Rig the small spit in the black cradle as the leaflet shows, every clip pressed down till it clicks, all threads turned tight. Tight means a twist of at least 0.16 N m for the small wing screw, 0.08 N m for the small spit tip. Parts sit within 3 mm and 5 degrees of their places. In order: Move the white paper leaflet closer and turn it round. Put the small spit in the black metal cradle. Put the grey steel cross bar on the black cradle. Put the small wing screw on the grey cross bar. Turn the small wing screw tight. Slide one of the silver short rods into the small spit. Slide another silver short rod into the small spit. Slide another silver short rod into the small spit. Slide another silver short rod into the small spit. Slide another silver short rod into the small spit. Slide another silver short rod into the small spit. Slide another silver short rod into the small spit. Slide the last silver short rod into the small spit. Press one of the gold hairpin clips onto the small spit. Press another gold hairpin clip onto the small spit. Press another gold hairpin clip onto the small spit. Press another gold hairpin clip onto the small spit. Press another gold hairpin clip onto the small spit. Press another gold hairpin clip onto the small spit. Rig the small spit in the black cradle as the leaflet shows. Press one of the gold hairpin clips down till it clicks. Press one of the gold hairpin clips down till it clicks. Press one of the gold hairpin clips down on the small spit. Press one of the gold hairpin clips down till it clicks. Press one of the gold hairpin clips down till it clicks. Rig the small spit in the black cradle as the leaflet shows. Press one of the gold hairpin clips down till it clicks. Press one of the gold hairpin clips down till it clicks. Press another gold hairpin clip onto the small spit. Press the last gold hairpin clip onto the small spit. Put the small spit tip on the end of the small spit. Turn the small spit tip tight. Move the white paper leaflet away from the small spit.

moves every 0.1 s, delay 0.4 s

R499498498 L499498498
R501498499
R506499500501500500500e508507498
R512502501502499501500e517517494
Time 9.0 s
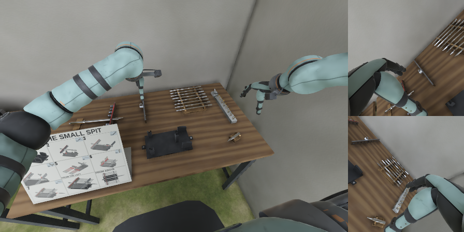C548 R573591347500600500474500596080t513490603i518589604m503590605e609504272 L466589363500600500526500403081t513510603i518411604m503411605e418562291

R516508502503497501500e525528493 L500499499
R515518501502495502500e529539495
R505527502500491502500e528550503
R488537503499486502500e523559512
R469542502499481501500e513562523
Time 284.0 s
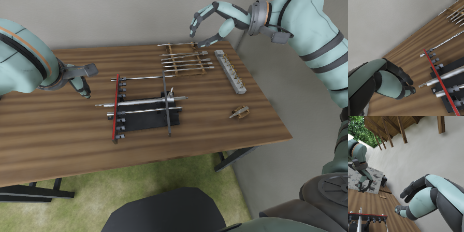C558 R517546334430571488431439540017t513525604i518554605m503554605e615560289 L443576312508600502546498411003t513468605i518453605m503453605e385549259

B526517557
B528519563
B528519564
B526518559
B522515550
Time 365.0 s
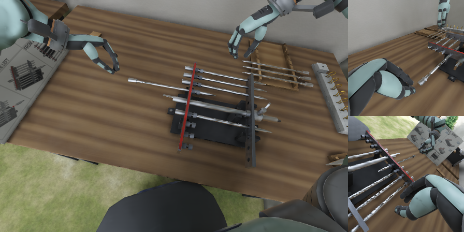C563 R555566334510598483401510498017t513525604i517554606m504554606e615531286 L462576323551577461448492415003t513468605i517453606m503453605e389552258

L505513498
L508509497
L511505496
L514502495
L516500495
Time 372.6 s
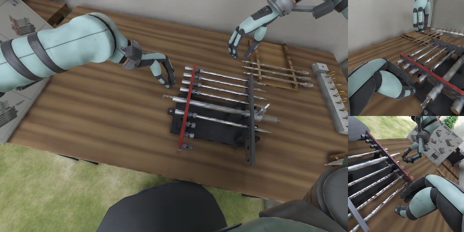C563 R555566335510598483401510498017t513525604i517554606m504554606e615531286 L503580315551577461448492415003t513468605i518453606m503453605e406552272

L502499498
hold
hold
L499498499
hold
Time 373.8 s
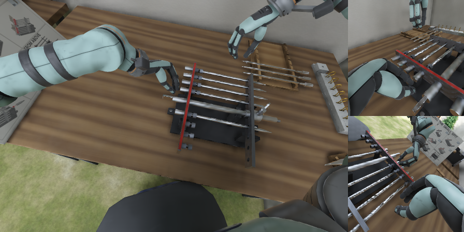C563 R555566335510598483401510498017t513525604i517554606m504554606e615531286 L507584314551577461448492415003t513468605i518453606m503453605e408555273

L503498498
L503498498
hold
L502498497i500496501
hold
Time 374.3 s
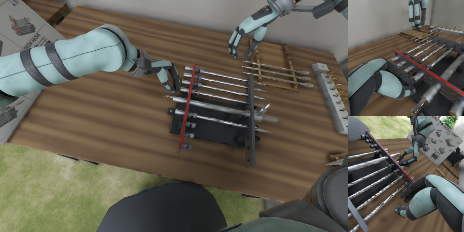C563 R555566335510598483401510498017t513525604i517554606m504554606e615531286 L508584314551577462448492415002t513468605i518454605m503453605e409554273

Li500495501
Li501495501
L499497498i501494502
L497494499
L495487499
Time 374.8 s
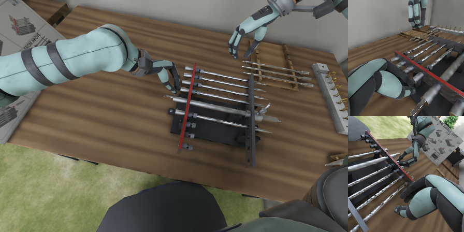C563 R555566334510598483401510498017t513525604i517554606m504554606e615531286 L508584314551577462448492415002t513468605i517455604m503453605e409554274

L493482500i501497501
L494483500i500501500
L496486499i500503499
L498492499
L499497499
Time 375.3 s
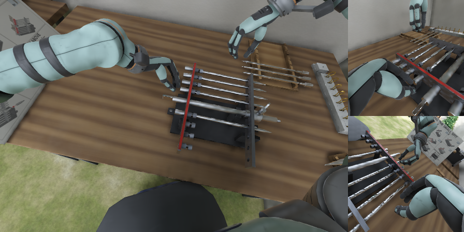C563 R555566335510598483401510498017t513525604i517554606m504554606e615531286 L506581314551577462448492415004t513468605i518450606m503453605e408553273

hold
hold
R499495498 L499495498
R499486497e498498502 L499486498e503491497
R500477497501500500500e496493501 L500477497501500500500e506483493
R500473497e495488501 L500473497e508479491
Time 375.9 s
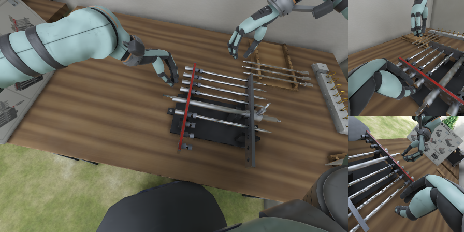C563 R555566335510598483401510498017t513525604i517554606m504554606e615531286 L505576314551577461448492415003t513468605i518453605m503453605e407550273

R500476497e493488502 L500477497e508481492
R499482500e493490503 L499483500e508485493
R498491502499500500500e493494503 L499490501499500500500e508492494
R498499501e495501503 L499498501
R499501500 L499501500
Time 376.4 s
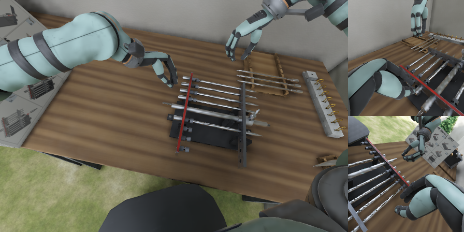C560 R553567340510598484400510498017t513525604i517554606m504554606e613538292 L503577319551577462448493415003t513468605i518453605m503453605e407553276

hold
hold
hold
B498501500
B490507500
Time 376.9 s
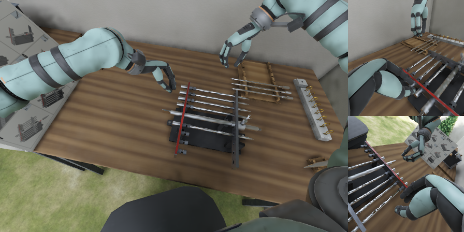C558 R551572345510598483401510497017t513525604i517554606m504554606e610543296 L502582324551577461448492415003t513468605i518453605m503453605e408556277

B477515501
B466522502
B461525502
B464523501
B473517501
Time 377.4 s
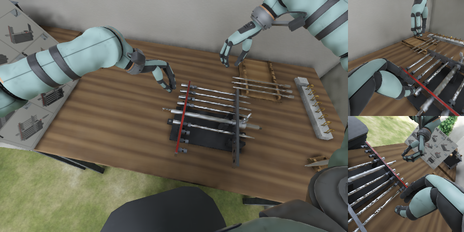C559 R551572344510598483400509497017t513525604i517554606m504554606e609542295 L502582323551577461448491415003t513468605i518453605m503453605e408556276

B487508501
hold
hold
hold
hold
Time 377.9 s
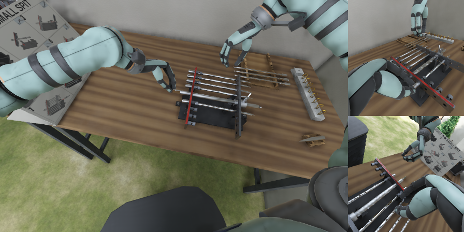C558 R552571346510598484401510498017t513525604i517554606m504554606e611543300 L502581325551577462448493415003t513468605i518453605m503453605e409557281

hold
hold
hold
hold
hold
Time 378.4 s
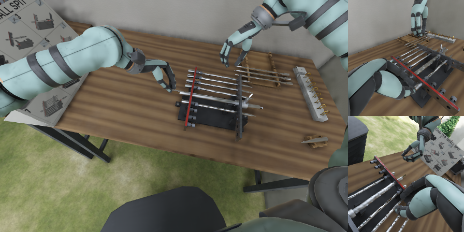C559 R551571344510598483400510497017t513525604i517554606m504554606e610542296 L502581324551577462449492415003t513468605i518453605m503453605e408556277

R504500500501503500500 L494496496502500499500
R509502503501507500500 L488493492504500498500
R518506509502513500500 L479488489507499497500
R527512516503520500500 L470484487510499495500
R534515520504525499500 L462481484512499494500
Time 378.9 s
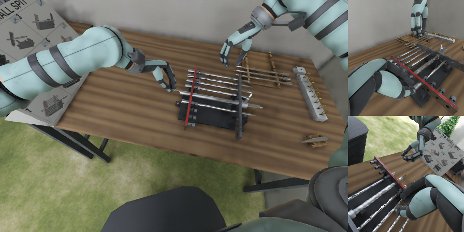C559 R552572344510598483400510498017t513525604i517554606m504554606e610542296 L502581324551577462448492415003t513468605i518453605m503453605e408556277

R538517522504527499500 L457479481514499493500
R540517523505528500500 L455479480515499493500
R540517523505529499500 L455479480514499493500
R540517523504529499500 L460481482512499493500
R538517522504528499500 L466484485511500494500
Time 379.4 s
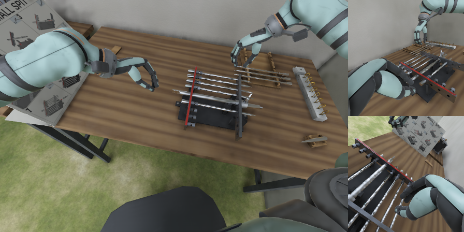C558 R566578353504599485406509533017t513525604i517554606m504554606e616543290 L487574318558578477451512414003t513468605i518453605m503453605e393557266

R536516521504526498500 L476488490508500496500
R534515520504524497500 L486492493504500498500
R532515519503524497500 L493496497502500499500
R531514518503523497500
R530513518503523497500 L500499499
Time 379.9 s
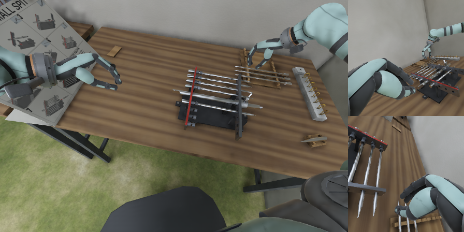C558 R588589367499600492436506577017t513524604i517554606m504554606e621544283 L466564310567574498455538419003t513468605i518453605m503453605e377560243

R530513518502523497500
R530513519502523497500
R529513518503522497500
R526512516503521497500
R522510514502518497500
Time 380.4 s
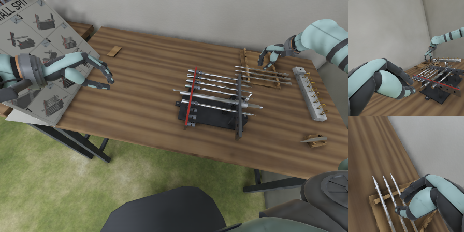C558 R606598378501600496476504597017t513524604i517554606m504554606e620546284 L463563309568573500456541420003t513468605i518453605m503453605e375561238

R515506510501512497500
R508502505501507498500
R503500501501504499500
hold
R499498499
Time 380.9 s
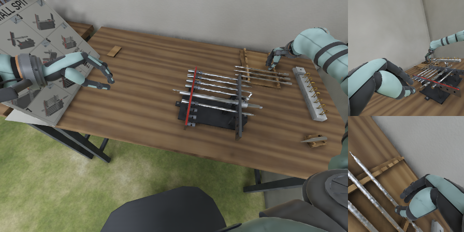C558 R620605388504600499514501599017t513524604i517554606m504554606e614552291 L463563309568573500456541420003t513468605i518453605m503453605e375561238

hold
hold
R499500499
R499502500
R499506500
R499509500
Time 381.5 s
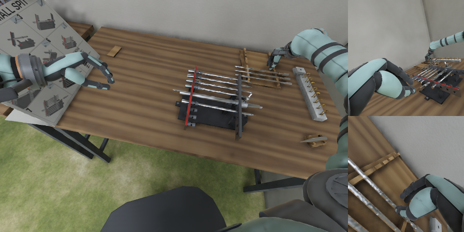C558 R622606389505600499519500598017t513524604i517554606m504554606e613553293 L463563309568573500456541420003t513468605i518453605m503453605e375561238

R500511499
R500510499
R499507498
R499503498
hold
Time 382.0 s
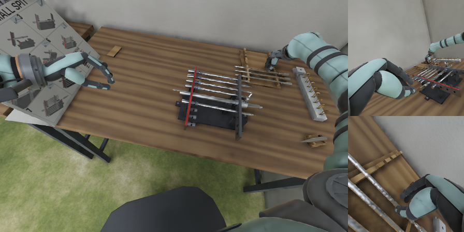C558 R622610390505600499519500598017t513524604i517554606m504554606e611555294 L463563309568573500456541420003t513468605i518453605m503453605e375561238

hold
Rt500502500i500496499m500496499
Rt500504500i500493499m500494499
Ri500494500
Rt500504500i500496500m500495500
Rt500504500i500496500m500496500
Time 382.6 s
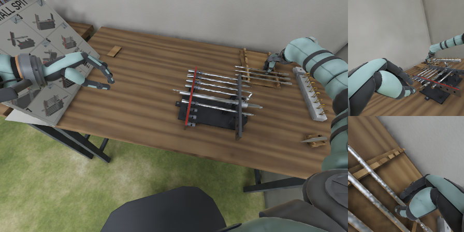C558 R622613390505600499519500598017t513524604i517554606m504554606e611557294 L463563309568573500456541420003t513468605i518453605m503453605e375561238

Rt500504500i500495500m500496500
Rt499500500i500497500m499500500
Rt500504498i500498498m500499499
Rt501507498i500497498
Rt501508498i500496498m500497499
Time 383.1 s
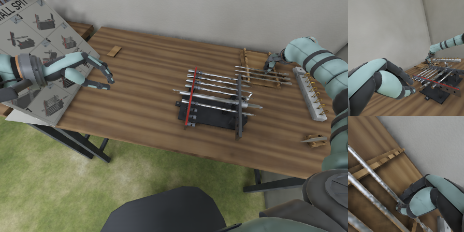C558 R622613390505600499519500598006t513529604i517547605m504547605e611557294 L463563309568573500456541420003t513468605i518453605m503453605e375561238

hold
hold
hold
R500496498
R500492498
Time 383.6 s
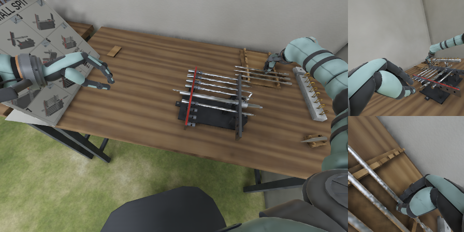C558 R622613390505600499519500598004t513530604i518546605m504547605e611557294 L463563309568573500456541420003t513468605i518453605m503453605e375561238

R498484498500499500500t501506498
R496476498500498500500e502487500
R494467497500497500500
R490460495500494500500t500505499
R484456493499491501500
R479457491499488500500
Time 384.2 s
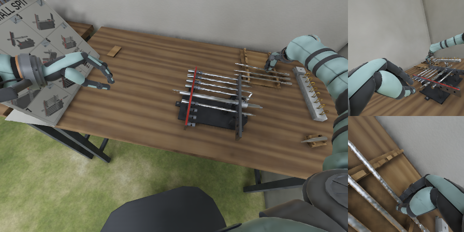C558 R622610390505600499518500598004t513530604i518546605m503546605e611556294 L463563309568573500456541420003t513468605i518453605m503453605e375561238

R471466488499483500500
R464477485498479499500
R457487483498476499500
R452494481498473499500
R450497480497472499500
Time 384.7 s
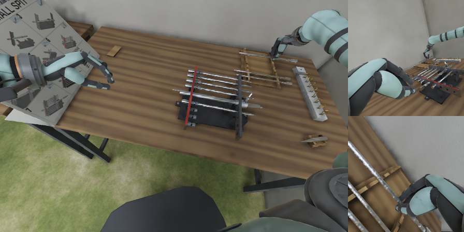C558 R615590387506600499504501600004t513529605i518546605m503546605e615545290 L463563308568573500456541420003t513468605i518453605m503453605e375560238

R449498480497472499500
R449498480498472499500
R449499480498472499500
R448499480497471499500i500497499e489506513
R449498480497472499500
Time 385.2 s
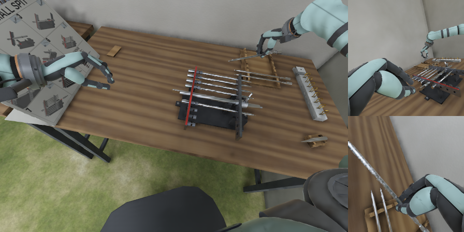C558 R592584378509600499459505591004t513529605i518546605m503546605e618542287 L463563309568573500456541420003t513468605i518453605m503453605e375561238

R449498480498472499500
R449498480498471499500
R449498480498472499500
R449499480498472499500
R450498480500471499500
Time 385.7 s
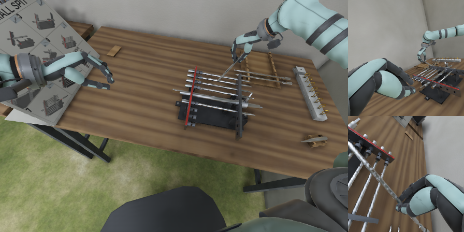C558 R565584367513599500419510557004t513529605i518546605m503546605e614545292 L463563308568573500456541420003t513468605i518453605m503453605e375560238

R451498480501471498500
R451498479501472498500
R451498480501472498500
R452498480501472498500
R452498480501472498500
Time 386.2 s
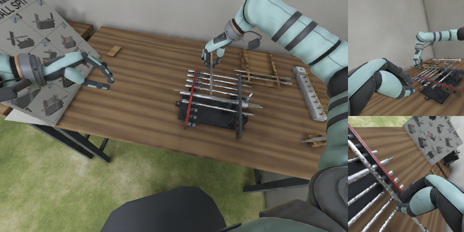C559 R537584357514599506401514506004t513529605i518546605m503546605e602550302 L463563308568573500456541420003t513468605i518453605m503453605e375560238

R452498480501472498500
R452498480501472498500
R452498480502472499500
R453499480502472499500
R454500480501472498500
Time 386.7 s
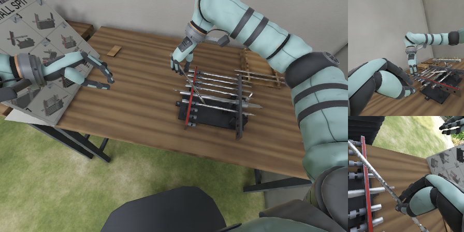C559 R510584346513598516414519453004t513529605i518546605m503546605e581552313 L463563308568573500456541420003t513468605i518453605m503453605e375560238

R456502481501474498500
R462508484502478499500
R469515486502483500500
R481522488501488500500
R493525491501493500500
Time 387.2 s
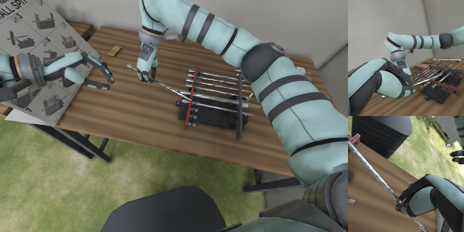C559 R483585336506597523452523416004t513529605i518546605m503546605e553551317 L464563308568573500456541420003t513468605i518453605m503453605e375560238

R504521493501496500500
R511515494
R512509495t501506498i499497499
R510504497500500501500
hold
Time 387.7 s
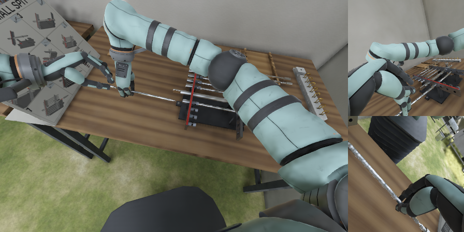C558 R468595329501597526479526406004t513529605i518546605m503546605e536555313 L464563308568573500456541420003t513468605i518453605m503453605e376560238

hold
hold
hold
R502498499
R504498499
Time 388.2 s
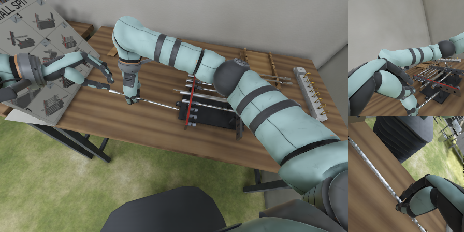C558 R472601328500596527481526405004t514530604i517547605m503546605e541560313 L464563308568573500456541420003t513468605i518453605m503453605e375560238

hold
hold
hold
R503498498500498499500
R506498497500497499500t499506498
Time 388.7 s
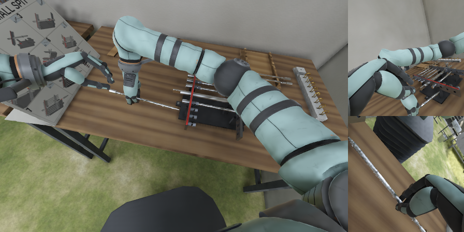C558 R472601328500596526481526405004t514530604i517547605m503546605e541560313 L464563308568573500456541420003t513468605i518453605m503453605e375560238

R509497496500496500500
R511497495500494500500
R509498496500495499500
R506498497500496499500
hold
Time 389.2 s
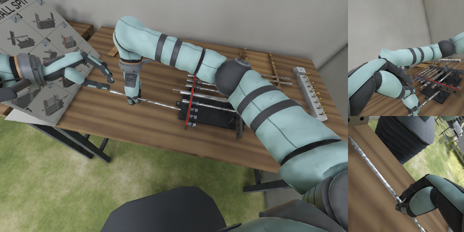C558 R474601327500596526483526405004t514530604i517547605m503546605e542560314 L464563308568573500456541420003t513468605i518453605m503453605e375560238

R502498499
hold
hold
R502498499500501501500
R503498499500502502500
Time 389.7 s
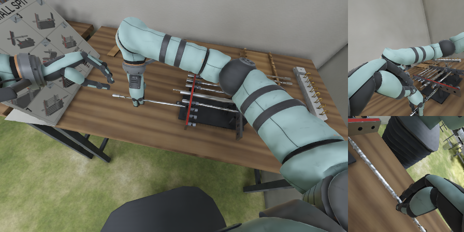C558 R477600326499596526491526404004t513530604i517547605m503546605e545560314 L464563308568573500456541420003t513468605i518453605m503453605e375560238

R504498499500502502500
hold
R502498499500501501500
R502498499
R504499498
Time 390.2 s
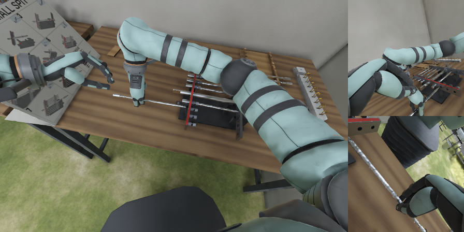C558 R477600326498596526489526404004t513530604i517547605m503546605e546560314 L464563308568573500456541420003t513468605i518453605m503453605e375560238

R506499498
R507498498
R506497498
R504498499
hold
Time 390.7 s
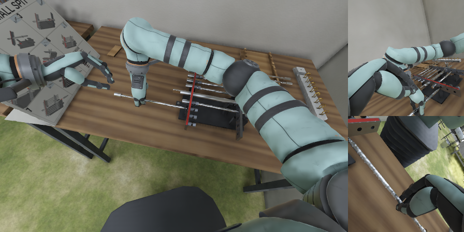C558 R478601326497596526487526404004t513530604i517547605m503546605e548561314 L464563308568573500456541420003t513468605i518453605m503453605e375560238

R501498499
hold
Rt500507498i500495498
R503498499t500508498i500494498m501497499
R505498498
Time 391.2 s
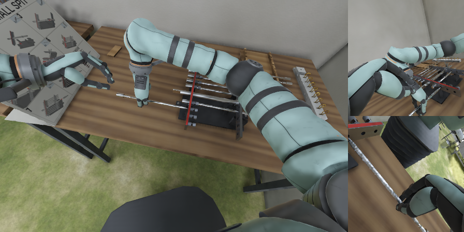C558 R480600326497596526487526404004t513530604i517547605m503546605e550561315 L464563308568573500456541420003t513468605i518453605m503453605e375560238

R509498497t500509497
R513498497
R518497496m500497498
R523497495
R529498493
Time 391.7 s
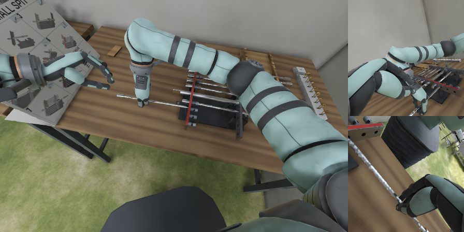C558 R481600325497596526487526404004t513530604i518546605m504546606e551561315 L464563308568573500456541420003t513468605i518453605m503453605e375560238

R534499493
R537498492
R537498492
R533499493
R526498494
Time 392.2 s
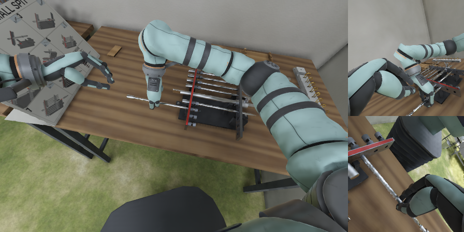C558 R492600323497596526487526404003t513530604i518546606m504546605e562562315 L464563308568573500456541420003t513468605i518453605m503453605e375560238

R517498496
R509499498t500506498i499495498m500497499
R504499499t500502500i500498500m500499500
Rt500499500i500501500m500501500
Rt500499500i500501500m500502500
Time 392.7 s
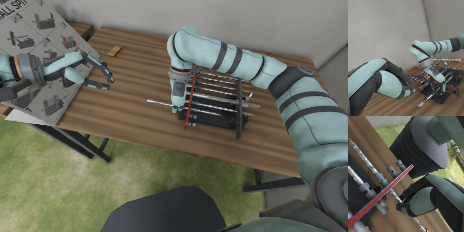C558 R510600320496596527487526404003t513530604i518547606m504546605e580561312 L463563308568573500456541420003t513468605i518453605m503453605e375560238

Rt500498500i500502500m500502500
Rt500498500i500502500m500503500
Rt500496500i500506500m500505500
Rt500497500m500505500
Ri500504499
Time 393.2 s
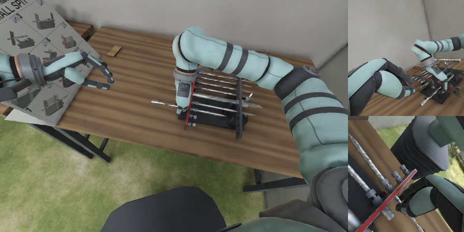C558 R512600319497596526487526404006t513529604i518548606m504547605e582561311 L463563308568573500456541420003t513468605i518453605m503453605e375560238

Ri500501499
hold
hold
hold
hold
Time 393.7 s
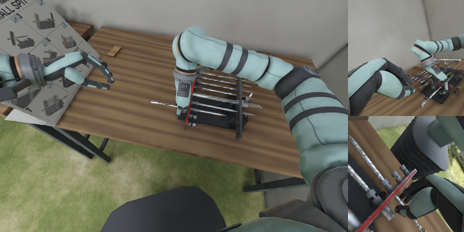C558 R512600319497596526487526404015t513525604i518554606m504553605e582561311 L463563308568573500456541420003t513468605i518453605m503453605e375560238

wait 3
R500497498 L502502501499500500500
R500494497 L504507503499500501500
R501488497 L507514507499501502500
R503483498500502500500 L510520512498501503500
R508482500499507500500 L513527516497500504500
R514482504497514500500 L515532518496500506500
R523485510495522499500e521492492 L515534519496501506500
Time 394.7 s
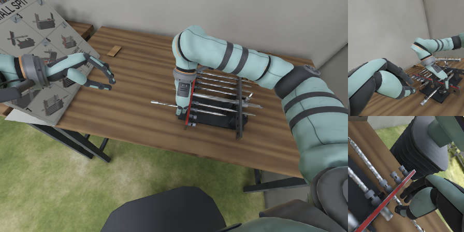C558 R512599319497596526487526404016t513525604i518554605m504554606e582560311 L464565309568573499456540420003t513468605i518453605m503453605e376561239

R530489515494528499500 L515534519497501506500
R534491518494532499500 L514530517497500505500
R535492519493534499500 L511523513498500504500
R535492519493534499500 L507515508499500503500
R534492519493534499500 L504508504
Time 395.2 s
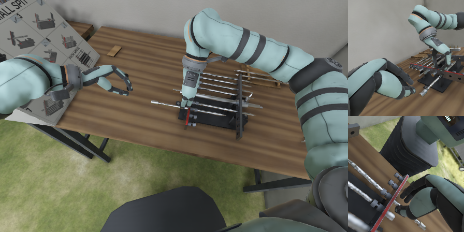C558 R518591321503597522467522408016t513525604i518554605m504554606e589554310 L471581319562578493451531419003t513468605i518453605m503453605e383568250

R534492518493534499500 L501503501500500501500
R534492518494533499500
R532493517494530499500 L500498499
R528493515495526499500
R519495510496519499500
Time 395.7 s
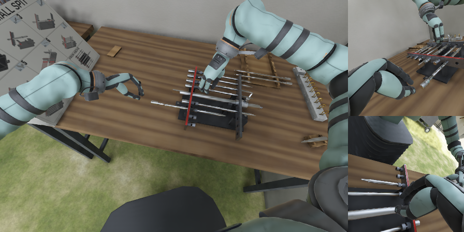C558 R538587331513599503418512444016t513525604i518554605m504554606e605548300 L475594325557582489449525418003t513468605i518453605m503453605e390572256

R511497505498511499500
R505497502499505499500
hold
R499499498501500500500
R499499498
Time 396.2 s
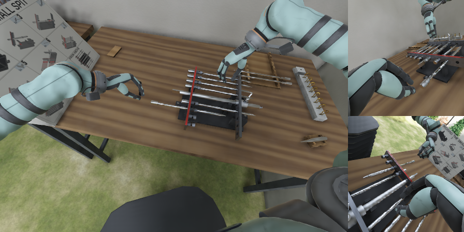C558 R553584340511598485401510492016t513525604i518554605m504554606e614543292 L475594326556582489448524418003t513468605i518453605m503453605e390572257

R499498498500500500500
hold
hold
L500501499
L500503499
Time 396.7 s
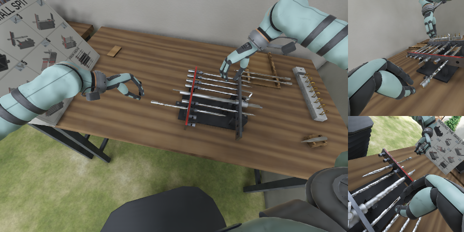C558 R555584341511598484401510497016t513525604i518554605m504554606e615543291 L476594326556582489448524418003t513468605i518453605m503453605e390572257

L500507499
L501511499
L503513499
L505513498
L507510497
R500498499 L509506496
